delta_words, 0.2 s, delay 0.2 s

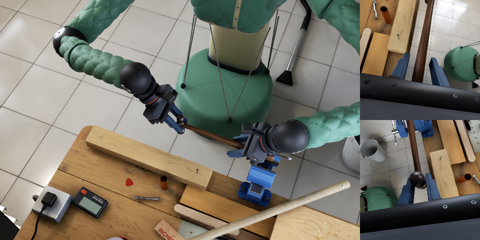R -6 1134 673, 59 77 -25, -39 0 -92, 24. L 154 1148 605, -59 76 26, 40 0 92, 42. Camera 1300, -1 85 52, 100 1 0

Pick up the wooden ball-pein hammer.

R up 1 tipaway 0 close 23 L right 0 tipaway 0 close 38
